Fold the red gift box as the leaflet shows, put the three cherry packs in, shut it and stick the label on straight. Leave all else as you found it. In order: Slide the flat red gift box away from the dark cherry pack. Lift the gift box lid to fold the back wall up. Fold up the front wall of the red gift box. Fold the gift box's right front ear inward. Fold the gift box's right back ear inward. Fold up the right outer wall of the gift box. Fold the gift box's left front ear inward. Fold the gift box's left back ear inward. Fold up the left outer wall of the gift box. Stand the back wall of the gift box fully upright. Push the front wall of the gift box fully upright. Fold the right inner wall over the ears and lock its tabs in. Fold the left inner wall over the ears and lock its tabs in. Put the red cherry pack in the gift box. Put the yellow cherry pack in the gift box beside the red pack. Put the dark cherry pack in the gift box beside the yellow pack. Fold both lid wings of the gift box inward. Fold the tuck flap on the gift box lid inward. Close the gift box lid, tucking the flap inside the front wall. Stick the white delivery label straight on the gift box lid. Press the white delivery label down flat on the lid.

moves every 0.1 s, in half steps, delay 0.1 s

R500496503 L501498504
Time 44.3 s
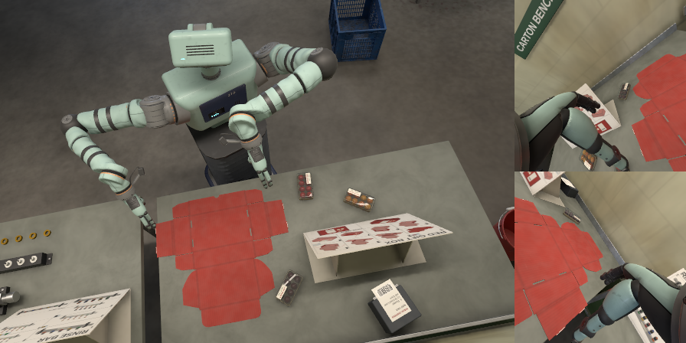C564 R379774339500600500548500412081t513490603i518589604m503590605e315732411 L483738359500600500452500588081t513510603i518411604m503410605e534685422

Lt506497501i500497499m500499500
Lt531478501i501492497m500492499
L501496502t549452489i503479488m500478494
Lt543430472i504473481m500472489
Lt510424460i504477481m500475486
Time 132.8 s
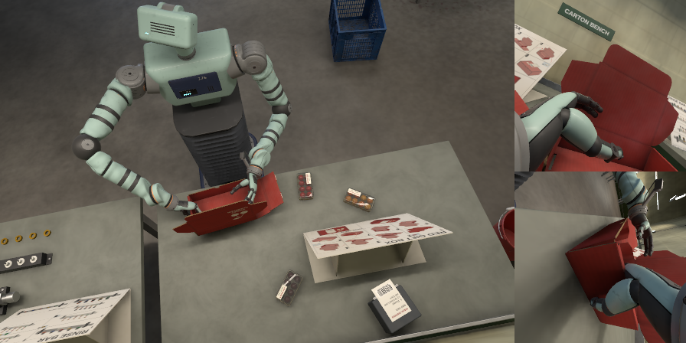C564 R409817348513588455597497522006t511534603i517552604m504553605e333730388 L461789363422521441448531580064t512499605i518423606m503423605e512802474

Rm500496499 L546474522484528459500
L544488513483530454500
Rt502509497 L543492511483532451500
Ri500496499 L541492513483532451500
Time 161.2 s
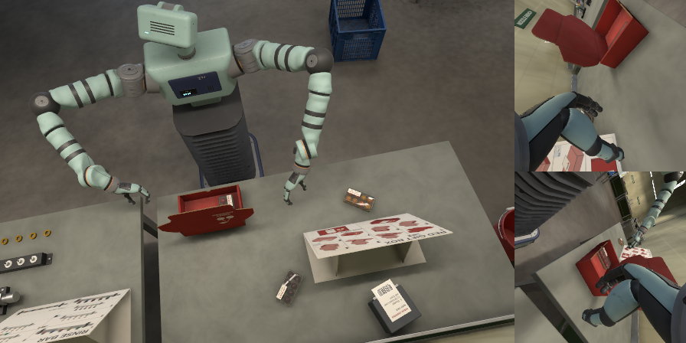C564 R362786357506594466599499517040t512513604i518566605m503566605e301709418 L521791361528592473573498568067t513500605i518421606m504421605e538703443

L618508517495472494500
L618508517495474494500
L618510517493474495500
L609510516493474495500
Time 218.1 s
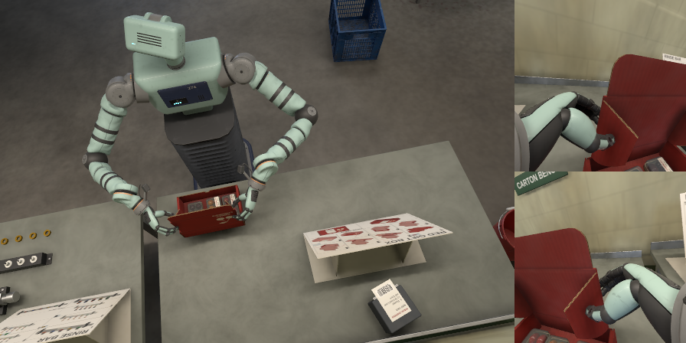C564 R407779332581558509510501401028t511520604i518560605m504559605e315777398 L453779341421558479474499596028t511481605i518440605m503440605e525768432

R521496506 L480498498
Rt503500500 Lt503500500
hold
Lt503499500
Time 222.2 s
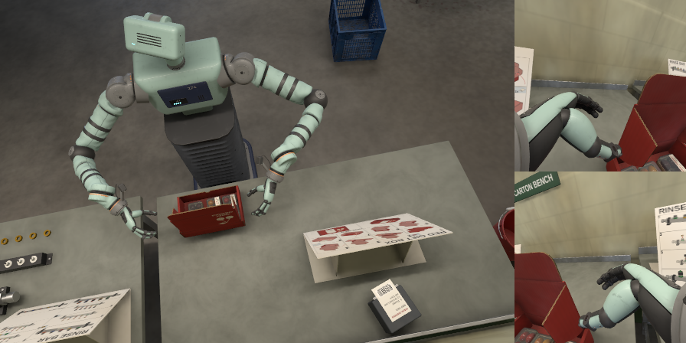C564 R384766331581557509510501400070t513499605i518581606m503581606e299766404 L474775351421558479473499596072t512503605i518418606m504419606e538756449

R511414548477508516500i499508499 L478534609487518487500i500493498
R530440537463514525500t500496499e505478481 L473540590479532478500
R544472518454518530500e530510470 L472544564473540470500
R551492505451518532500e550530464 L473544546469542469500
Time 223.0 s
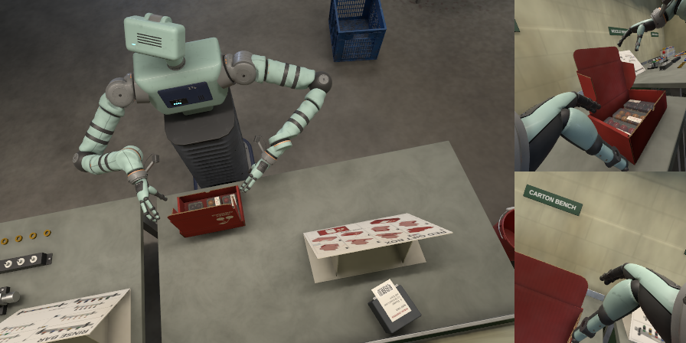C564 R401754338543571444500438421081t513490603i517587605m503590606e314769393 L463795381444582488536538585081t512510603i518412605m504410605e541753462

R552500507450520533500 L470540545468544467500
R551500505451518532500 L472540544469544466500
R544502503456516528500 L470540543469544466500
R534502503467512522500 L463540530472540469500
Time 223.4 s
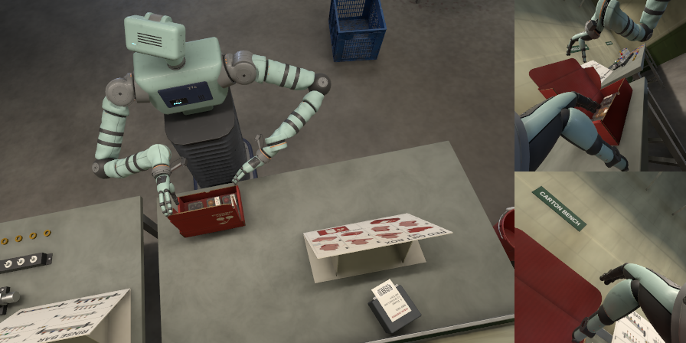C564 R411755338521556420507418444081t513490603i517587605m503590606e329775389 L459803389459590484567542562081t512510603i518412605m504410605e540758462

R515498503483506511500 L447538505479528478500
Re503494495 L446532488490516488500
L468516490
L490500498499502498500
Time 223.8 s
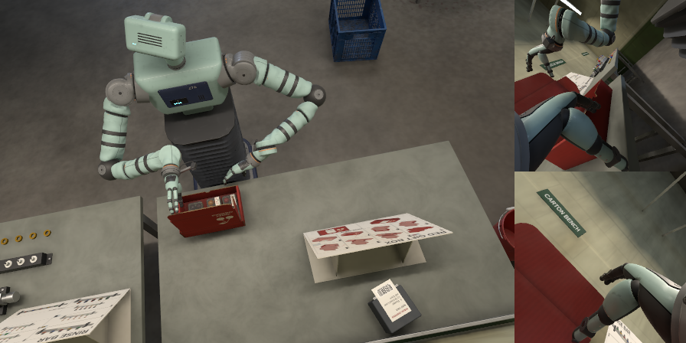C564 R412755337516551416510414450081t513490603i517587605m503590606e332775387 L450811388466592480579539547081t512510603i518412605m504410605e535767456

L498496501
hold
R499504498 L496498498
R500524487497502500500 L488504489
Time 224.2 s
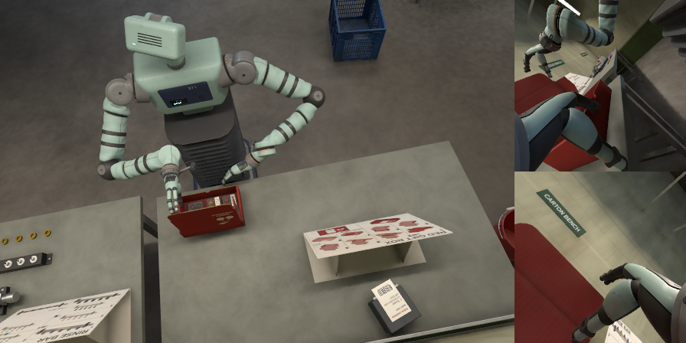C564 R413756337516551415509414450081t513490603i517587605m503590606e331775388 L449811388466592480579539547081t512510603i518412605m504410605e535767456

R499534483 L482506484
R500530487 L484504487
R499520498 L489502493
R497508515e495502504
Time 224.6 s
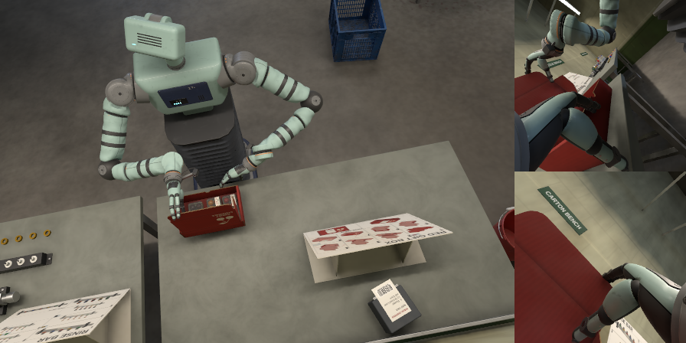C564 R413762335515550415509413451081t513490603i517592603m503590606e331776389 L446812385466592480579539547081t512510603i518412605m504410605e533770453

R495506525
R494508528i501496502
R494512531
R493518532i501494503
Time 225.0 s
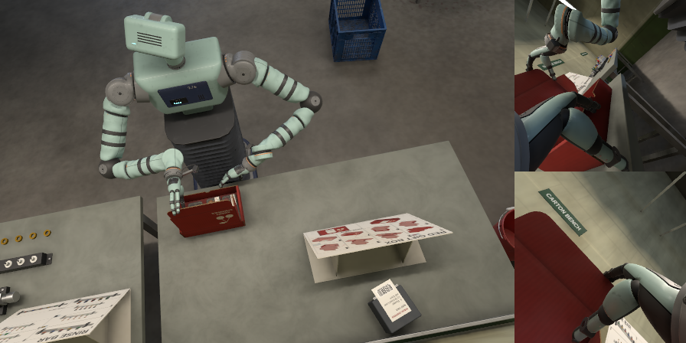C564 R412763341516549414509413451081t513490603i518596601m503590605e330779391 L446812385466592480579539547081t512510603i518412605m504410605e533771453

R493524532i500491504
R493532529i500488505m500499500e491516518
R495540525i500484506e491514518
R495546519i500481508m500496501e492516519
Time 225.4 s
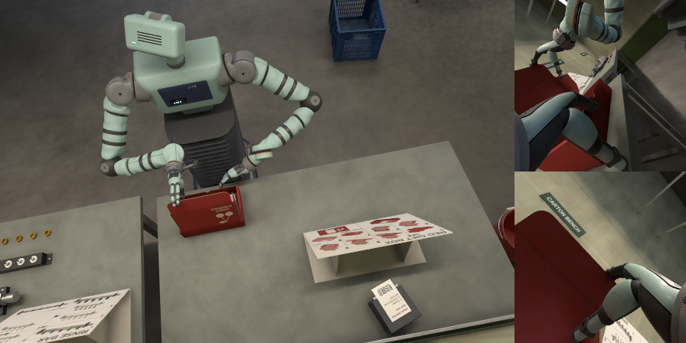C564 R410767349516547413508412453081t513490603i518602598m503595604e328782395 L446812386466592480579539547081t512510603i518412605m504410605e533770453

R496550511i500476509m500493501e494518518
R498550501i500475509m500492502e494514515
R499544498i500481505e496510511
R499538498m500498501e496506508
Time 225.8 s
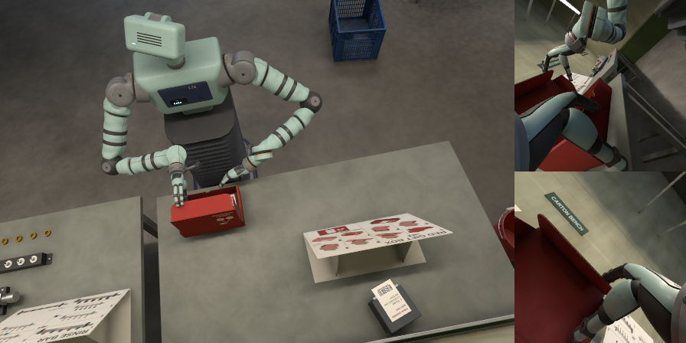C564 R410778349516549414509413452081t513490603i518583606m503587606e327785398 L447812385466592480579539547081t512510603i518412605m504410605e533771452

R501534494i500491502m500502500e498504504 Lm499500500
R501528489i500494501
R500524487i500496501
R501514492i500497501
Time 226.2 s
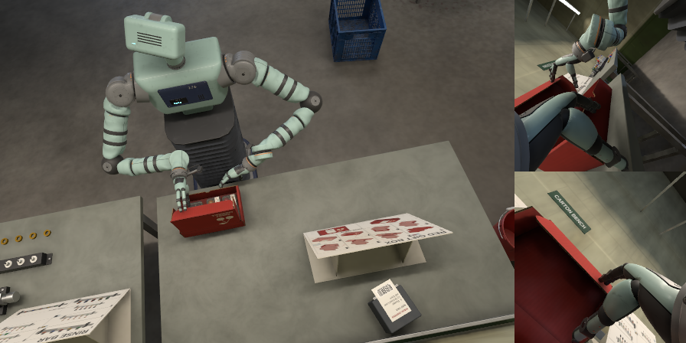C564 R411783347516549414509413452081t513490603i518583606m503589606e327786399 L447812385466592480579539547081t512510603i518412605m503410605e533771453

Ri500498501
R499500498i500497501
R497494503i500498501
R496482511i500499500
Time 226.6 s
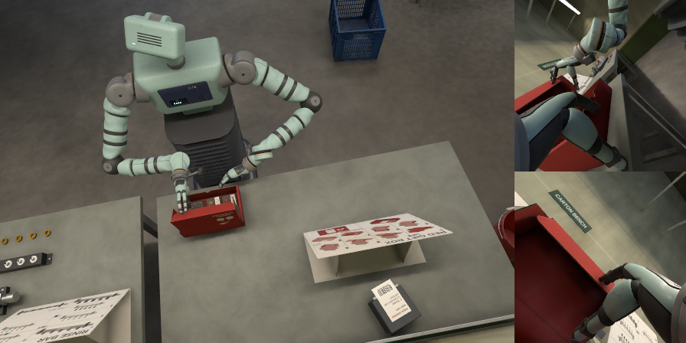C564 R411783347516549415509413451081t513490603i518584606m503589606e327786399 L446812385466592480579539547081t512510603i518412605m503410605e533771453

R497470515i500501500
R496458514
R496458508i500503499e502490490
R498476504i500503499e502490490
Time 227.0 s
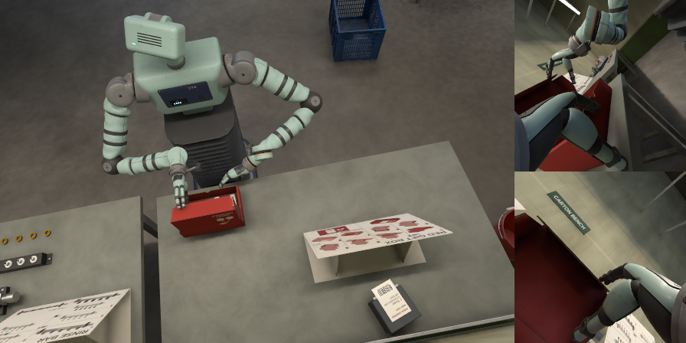C564 R410775350516550415509413451081t513490603i518585606m503589606e327785399 L447812385466592480579539547081t512510603i518412605m503410605e533771453

Ri500504499
hold
Ri500503499
hold
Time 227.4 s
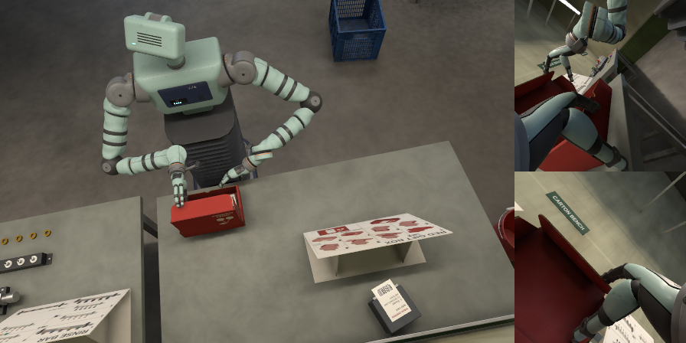C564 R410775350515550415509413451081t513490603i518589604m503590606e327785398 L447812385466592480579539547081t512510603i518412605m503410605e533771453

hold
hold
R499466496m500499500
R502438490503500500500
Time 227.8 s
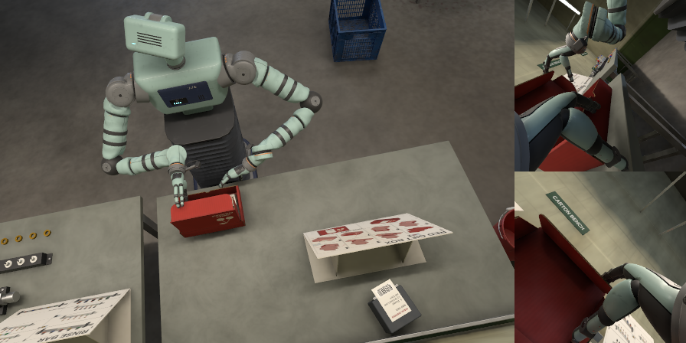C564 R410770349515550415509414450081t513490603i518590604m503590605e327784397 L446812385466592480579539547081t512510603i518412605m503410605e533771453

R518434488520500502500i500499500e546488470
R537442485538500505500e580494468
R548456486547500510500e606500478
R551470489553500511500e622500488
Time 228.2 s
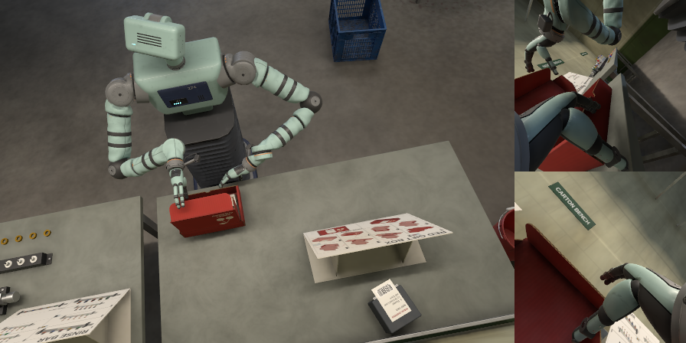C564 R419760346512574433513432427081t513490603i518589604m503589605e343783392 L447812385466592480579539547081t512510603i518412605m503410605e533771453

R551478489554500510500e627492494
R551482489554500510500e616470487
R552482488553500508500e599444478
R550482488552500509500e585432477
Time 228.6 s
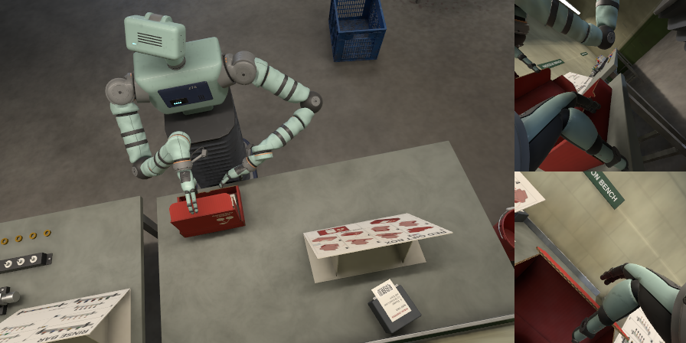C564 R430758344506595469517469406081t513490603i518589604m503589605e369777389 L447812385466592480579539547081t512510603i518412605m503410605e533771453

R544482490548500508500e569430480
R538484492539500507500e549436481
R520490496522500505500e523460487
hold
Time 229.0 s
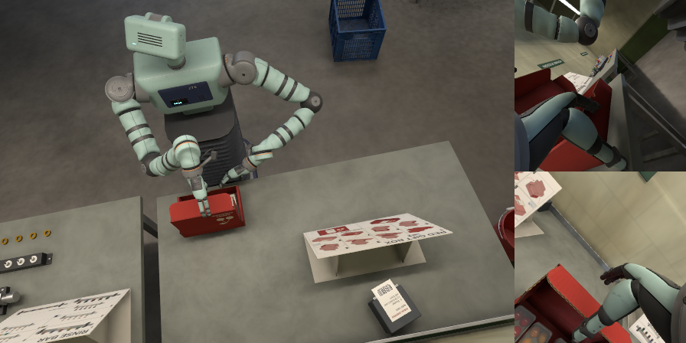C564 R437756343501600493518493402081t513490603i518589604m503589605e381764385 L447812385466592480579539547081t512510603i518412605m503410605e533771453

hold
hold
hold
hold
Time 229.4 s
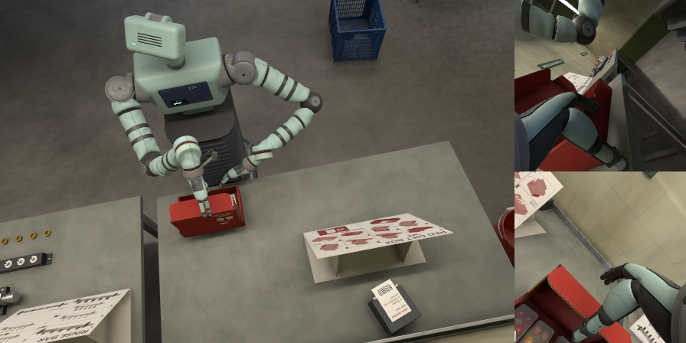C564 R437756343501600493518493402081t513490603i518589604m503589605e381764385 L447812385466592480579539547081t512510603i518412605m503410605e533771453

R497496503
hold
R495496504
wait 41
L499468511
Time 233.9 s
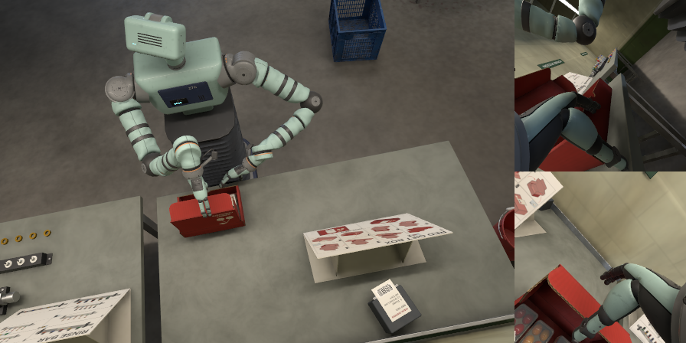C564 R437756343501600493518493402081t513490603i518589604m503589605e381765386 L447812385466592480579539547081t512510603i518412605m503410605e533771453

L501438520502500499500
L503426516506492495500
L501428507514480491500
L497454503521468488500
